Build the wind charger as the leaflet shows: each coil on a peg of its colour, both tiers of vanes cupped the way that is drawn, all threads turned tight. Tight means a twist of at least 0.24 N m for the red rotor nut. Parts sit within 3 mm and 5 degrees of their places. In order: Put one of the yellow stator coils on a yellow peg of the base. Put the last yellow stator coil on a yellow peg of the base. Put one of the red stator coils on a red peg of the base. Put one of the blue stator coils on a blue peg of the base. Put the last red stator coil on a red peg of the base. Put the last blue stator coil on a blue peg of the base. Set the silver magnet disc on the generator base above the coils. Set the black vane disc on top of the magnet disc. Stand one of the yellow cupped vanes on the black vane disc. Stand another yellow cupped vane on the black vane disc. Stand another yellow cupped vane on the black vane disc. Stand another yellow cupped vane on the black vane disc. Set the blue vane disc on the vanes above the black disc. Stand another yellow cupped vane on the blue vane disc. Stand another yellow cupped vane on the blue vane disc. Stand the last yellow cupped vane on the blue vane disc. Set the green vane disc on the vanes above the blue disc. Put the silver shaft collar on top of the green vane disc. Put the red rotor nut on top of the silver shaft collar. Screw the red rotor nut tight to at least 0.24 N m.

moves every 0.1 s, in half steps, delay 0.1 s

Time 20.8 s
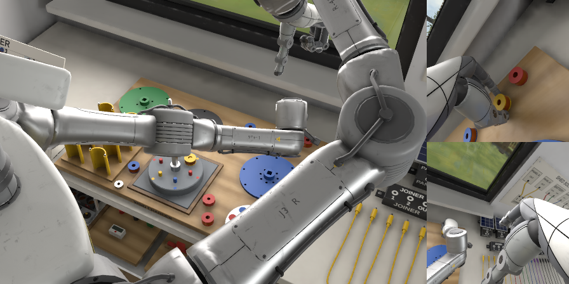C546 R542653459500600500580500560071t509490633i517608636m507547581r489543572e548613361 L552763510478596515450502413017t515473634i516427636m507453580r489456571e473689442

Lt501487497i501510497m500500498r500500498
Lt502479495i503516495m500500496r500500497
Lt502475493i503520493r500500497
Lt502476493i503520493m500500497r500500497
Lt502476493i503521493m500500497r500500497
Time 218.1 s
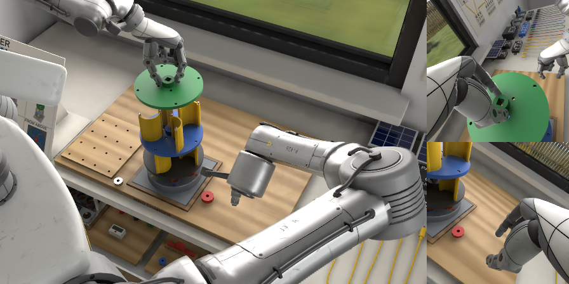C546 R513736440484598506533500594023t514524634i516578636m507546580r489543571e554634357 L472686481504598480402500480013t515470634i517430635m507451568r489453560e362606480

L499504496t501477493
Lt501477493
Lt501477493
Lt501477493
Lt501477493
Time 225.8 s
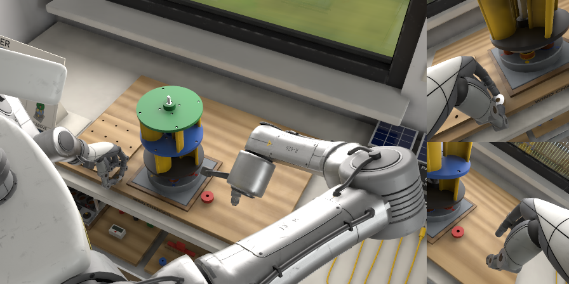C546 R513736440484598506533500594023t514524634i516578636m507546580r489543571e554634357 L434761472522597487449500414008t517467622i518433623m507453569r489455562e361650486

L507398523500512500500t500496499
L509396535500518500500t500495499i501506498
L513398546500524500500t500493498i501507497
L517402556499528498500t500492498i501508497
L518404564499532498500t500491497i501509496m500499499r499500499
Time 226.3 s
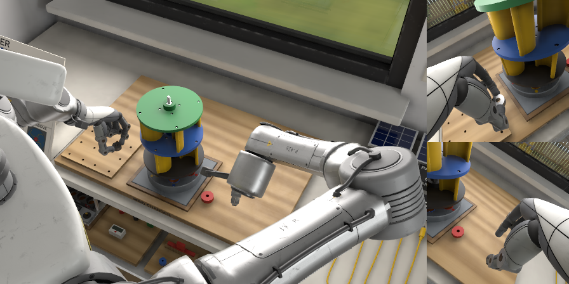C546 R513736440484598506533500594023t514524634i516578636m507546580r489543571e554634357 L437736481519597484437499422008t517467622i519433624m507452569r489453561e353627481

L518406564500536500500t501490497i502510496
L519406561502538499500t501490497i502510495
L523402543501538497500t501491497i502509496
L523400517499534498500t501490497i501510496
L536404487498532501500t501490497
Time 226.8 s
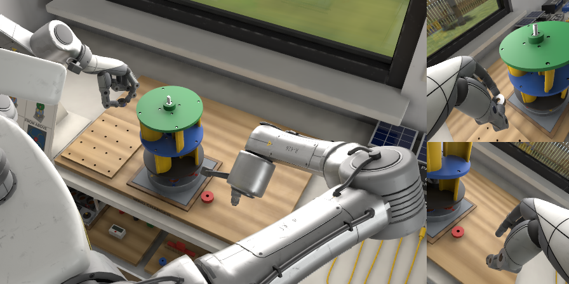C546 R513736440484598506533500594023t514524634i516578636m507546580r489543571e554634356 L441712495514597479416501446008t517467622i519433623m507451568r488454560e347612473

L549412465499534503500t501490497
L568422453498536501500t501490497
L578430451497536499500
L584440456499536498500
L583454458500538500500e560538550
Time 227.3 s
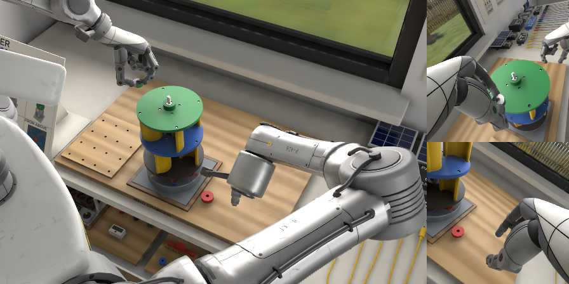C546 R513736440484598506533500594023t514524634i516578636m507546580r489543571e554634356 L456692487507597475403500474008t517466622i518433623m507451568r488454560e349610474

L576476463500538500500t500493498i501507497
L563498470499538498500t500496499i501504498
L543524478497532499500t500496499m500501501r501500501
L522540485499524498500t500495499i501505498
L509536490500512500500t500494499i501506498
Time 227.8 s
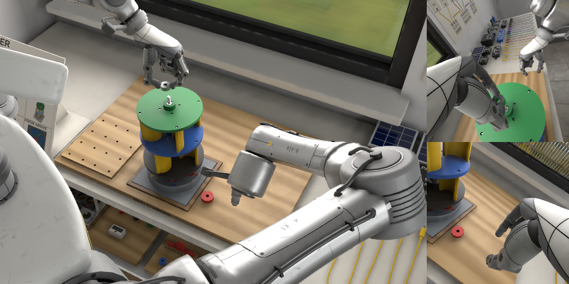C546 R513736440484598506533500594023t514524634i516578636m507546580r489543571e554634357 L472691480499597474400500506009t517467622i518432623m507452568r489454561e364620485

L500518496500504500500t500493498i501507497
L499502496t500492498i501508497m500499499r500500499
Lt500495498i500505498
L500498496t500496499m500499500
Lt500496499m500501501r500500501
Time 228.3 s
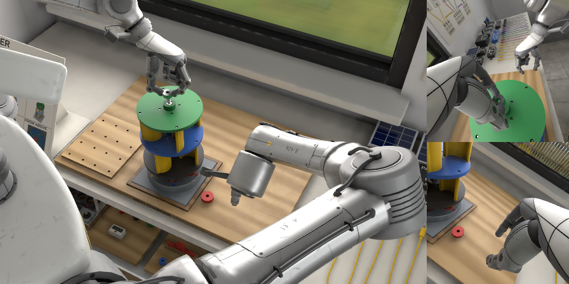C546 R513736440484598506533500594023t514524634i516578636m507546580r489543571e554634356 L472695479498597474400500509009t517467622i518433623m507451568r489454560e366623487

hold
hold
L500498496
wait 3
L500498500
L500500500503502501500
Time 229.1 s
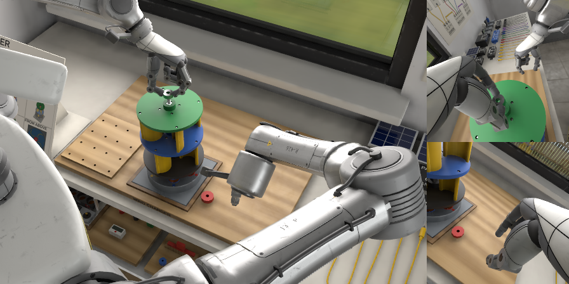C546 R513736440484598506533500594023t514524634i516578636m507546580r489543571e554634356 L472695479498597474400500509009t517467622i518433623m507452569r489453561e367624487

L500502500
L499502498
L499504496
L499506496
hold
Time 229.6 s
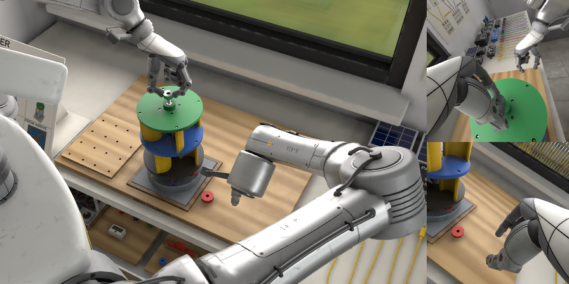C546 R513736440484598506533500594023t514524634i516578636m507546580r489543571e554634356 L472696480497597475400500510009t517467622i518433623m507452569r489453561e367624487

hold
hold
L500504496
L499508496
L499512496
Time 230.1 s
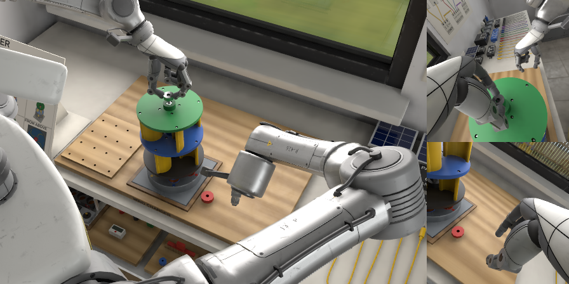C546 R513736440484598506533500594023t514524634i516578636m507546580r489543571e554634356 L472698480497597475400500510009t517467622i518433623m507452569r489453561e367624488

L499514498
L499514498
L499510496
hold
hold
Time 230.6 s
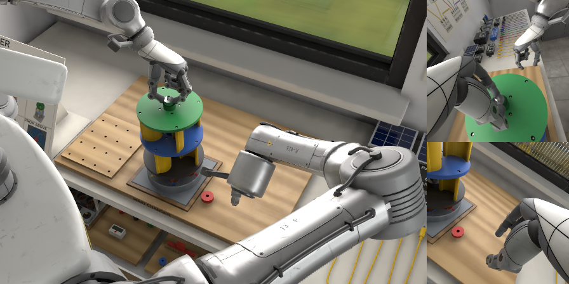C546 R513736440484598506533500594023t514524634i516578636m507546580r489543571e554634356 L472701480497597475400500510009t517467622i518433623m507452569r489453561e368626488

Lt500494498i501505498
Lt500495499
L501500497t500494499i501505499
Lt500497501i500499504
Lt497510510i498484512m500500503r500501501
Lt494528513i497465513m500500506r500502505
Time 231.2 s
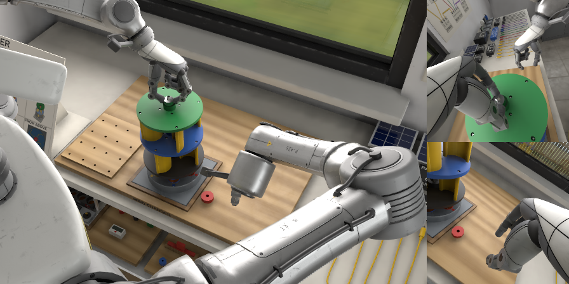C546 R513736440484598506533500594023t514524634i516578636m507546580r489543571e554634357 L472701480497597475400500510009t517467622i519433624m507452569r489453561e368626488

Lt493537510i497457509m500499508r500503507
Lt494532502i498459504m500500507r500503508
Li501486498m500501506r500501506
Lt499511497i501495499
Lt499508497
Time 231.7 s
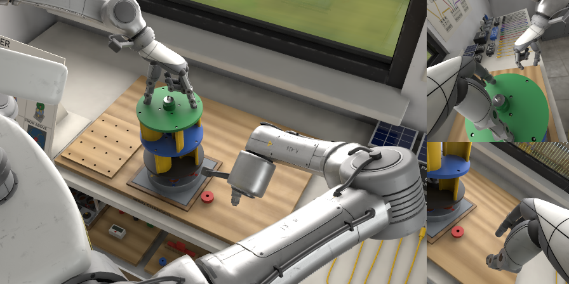C546 R513737440483598506533500594023t514524634i516578636m507546580r489543571e554634357 L473701480497597475400499510068t509506634i516391635m507452578r489457570e368626488

R503494497 L498490494t500501499i500502500
R524476502 L499468496500504500500t501493501i500506501
R549454505 L501442497502512499500t502488502i500509501
R571436507 L501420497502522499500t502488501i500510500
R582428508 L500406496504532499500t502488500i500510500
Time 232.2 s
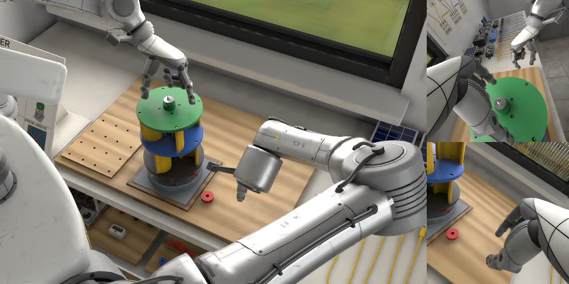C546 R517732441484598506533500594023t514524634i516578636m507546580r489543571e555629355 L472696480496597475401500513065t510505634i517395636m507453580r489457572e368624488

R587422510 L499400496504538499500t502489500i500510500
R590420511 L499398498504540499500t502489500i500510500
R592424510 L499404496504542499500t502489500i500511500
R591430509 L500414494504542499500t502489500i500511500
R580444502 L500428487504542499500t500499500i500502500
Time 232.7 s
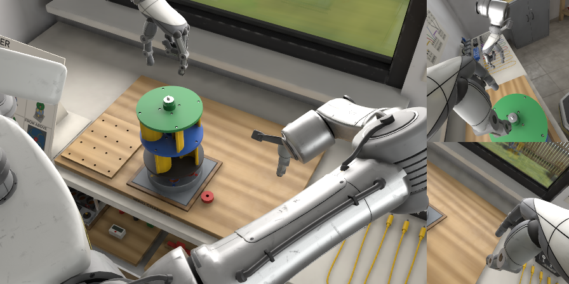C546 R540713444484599506533499594023t514524634i516578636m507546580r489543571e555612349 L472672480491598481410501544039t512487634i517411636m507453580r489457572e371620488

R563456498 L497442482504542499500t500494499i500507499m500500498r500500498
R533476496 L493460475502542499500t500502500i500502500m500499500r499500500
L489474466502542499500t500499500m500500501r499500500
R495498498 L488488456503542497500t500502500m500500501r500500501
L487496447503542497500t500494500i500506499m500500499r501500499
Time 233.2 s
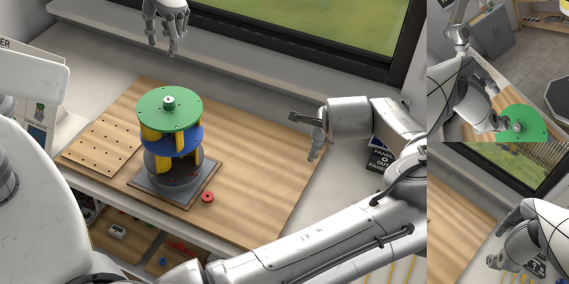C546 R553704445483598506533500594023t514524634i516578636m507546580r489543571e561617339 L471659476487598488432500573031t513482634i517419635m507453580r489457571e379620491

L487500437501540497500t500499500i500501500m500500499r501500500
L490502429501540497500m500500501e528502507
L489504425501540497500t500500501m500500501
L488504423500542496500t500499500
L486506424500542496500
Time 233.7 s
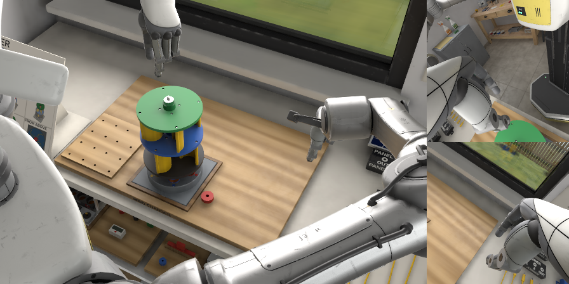C546 R553704445483598506533500594023t514524634i516578636m507546580r489543571e561618339 L468659461487599495463500593028t513481634i517420636m507453580r490457571e384620492

L487506426500540496500t500499500
L488506428499540496500
L490506427499540496500
L490508429499542496500
L491510431499542496500
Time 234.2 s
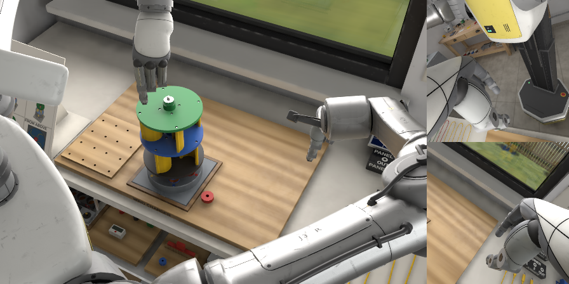C546 R553704445484598506533500594023t514524634i516578636m507546580r489543571e561618339 L465661443491600499499500600027t514479634i517420636m507453580r490457571e394623494

L492512433499540496500
L493512436499540496500
L493512441499540496500
L494514445497540497500
L496516448497540497500
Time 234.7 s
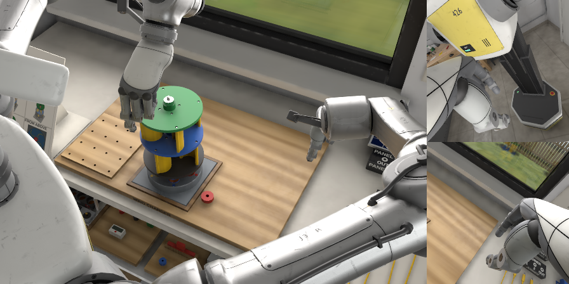C546 R553704445484598506533500594023t514524634i516578636m507546580r489543571e561617339 L463664427494600502535500594027t514479634i517420636m507453580r490457571e410627495

L496518450497542497500
L498518454499542496500
L499520458497540497500
L500522461497540497500
L500522466497538497500
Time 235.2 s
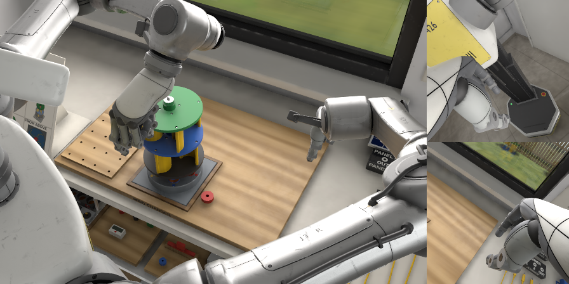C546 R553704445484598506533500594023t514524634i516578636m507546580r489543571e561617339 L463669415498600501566501575027t514479634i517420636m507453580r490457571e428632492

L499512479497524499500
hold
hold
L497500499
hold
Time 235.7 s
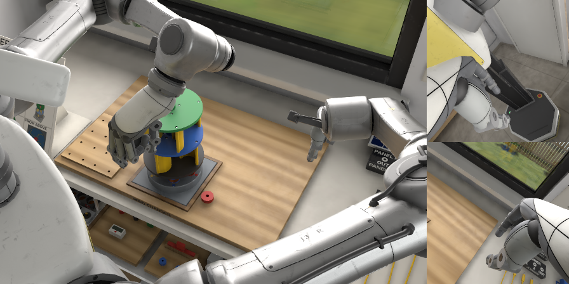C546 R553704445483598506533500594023t514524634i516578636m507546580r489543571e561617339 L463672411499600499579501562027t514479634i517420636m507453580r490457571e437635489

hold
L502508489499516498500
L503520480497534497500
L503528475497542497500
L505530479497542499500
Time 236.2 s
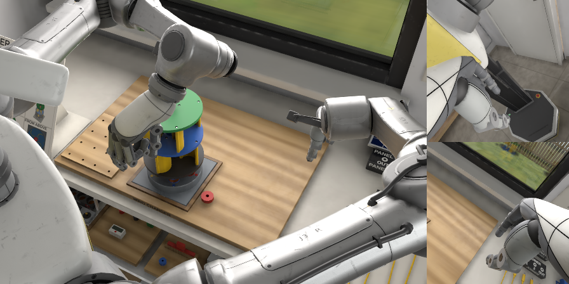C546 R553704445484598506533500594023t514524634i516578636m507546580r489543571e561617339 L463675409500600498585501553027t514479634i517420636m507453580r490457571e441637488

L505530485496540500500
L507532489496540500500e540522476
L509534495495542498500e533500481
L510534498497542497500e532472482
L510536505497540499500e525460486
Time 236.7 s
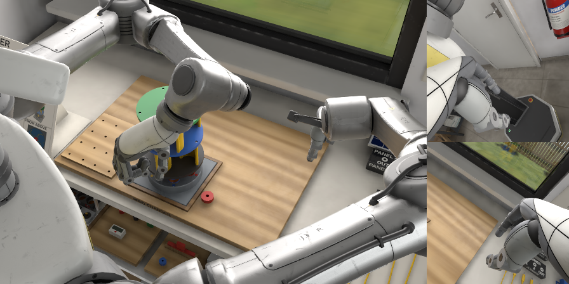C546 R553704445483598506533500594023t514524634i516578636m507546580r489543571e561617340 L465683406499600494598502518027t514479634i517420636m507453580r490457571e453642482

L511536507496540500500e523460487
L512540510496540500500e521476488
L516538513496540500500e522472485
L515544518496542501500e523468483
L517544522498542501500e525472480
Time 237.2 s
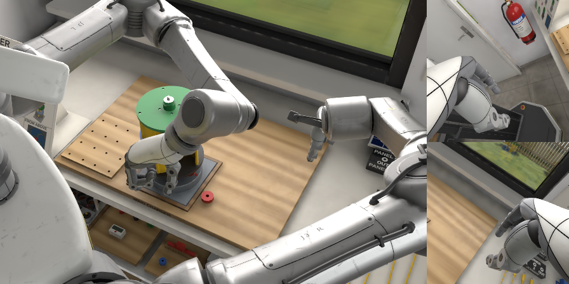C546 R553704445483598506533500594023t514524634i516578636m507546580r489543571e561617340 L469694408497600491598502483027t514479634i517420636m507453580r490457571e459634478

L517544523498540501500e520478484
L519542527496540501500e515484488
L518548530496542501500e515492488
L518546532496542501500e516488485
L519548533498540501500e516494485
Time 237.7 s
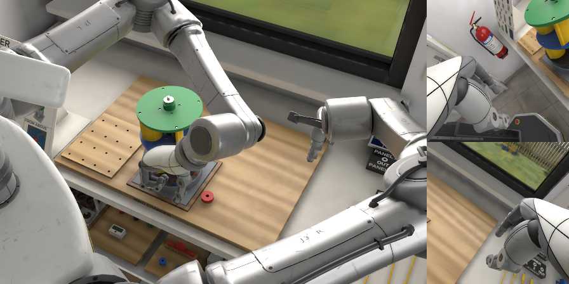C546 R553704445483598506533500594023t514524634i516578636m507546580r489543571e561617339 L474706415491599490585502448027t514479634i517420636m507453580r490457571e464629473

L522550535498540501500e513506489
R497498499 L523550538499542503500
L522552541499542503500
L522552541499540503500
L523554543499540503500
